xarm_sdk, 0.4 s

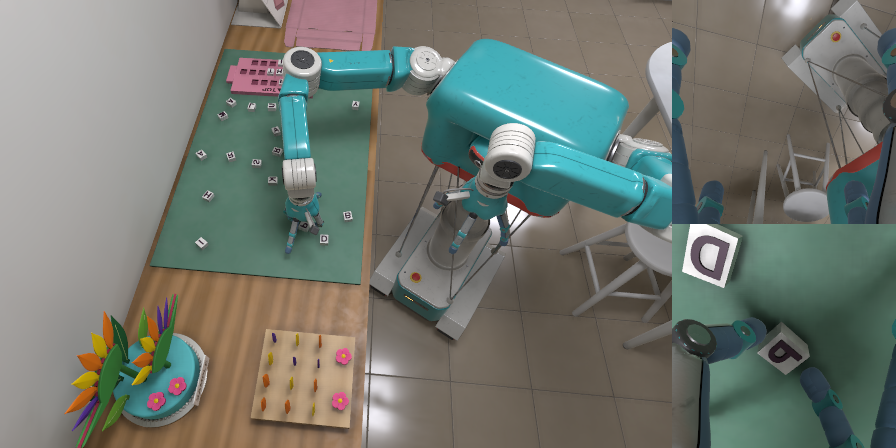R 509 -330 31, 0 0 -100, 20 -98 0, 35, tips 0 -24 124, 92 0 112, 0 24 124, -95 0 110. L 418 34 270, 0 0 -100, 0 -100 0, 126, tips 0 73 123, 73 0 123, 0 -73 123, -73 0 123. Base. Camera 929 49 983, -42 -28 -86, -58 82 2
right.set_servo_cartesian([508.8, -329.5, 31.2, -179.8, -0.3, 11.8])
right.set_gripper_position(234)
right.move_thumb(0.0, -23.8, 123.6)
right.move_index(91.8, 0.0, 112.4)
right.move_middle(0.0, 24.3, 123.6)
right.move_ring(-94.8, 0.0, 109.9)
left.set_servo_cartesian([417.7, 33.6, 270.5, -180.0, 0.1, 0.0])
left.set_gripper_position(850)
left.move_thumb(0.0, 72.7, 123.1)
left.move_index(72.8, 0.0, 123.1)
left.move_middle(0.0, -72.8, 123.1)
left.move_ring(-72.8, 0.0, 123.1)
base.move(0.0, 0.0, 0.0)

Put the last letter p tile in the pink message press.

right.set_servo_cartesian([508.7, -329.8, 25.1, -179.8, -0.4, 11.8])
right.set_gripper_position(119)
right.move_thumb(0.0, -15.6, 123.1)
right.move_index(95.8, 0.0, 108.4)
right.move_middle(0.0, 16.5, 123.1)
right.move_ring(-96.3, 0.0, 108.7)
left.set_servo_cartesian([417.4, 33.7, 270.7, -180.0, 0.2, 0.0])
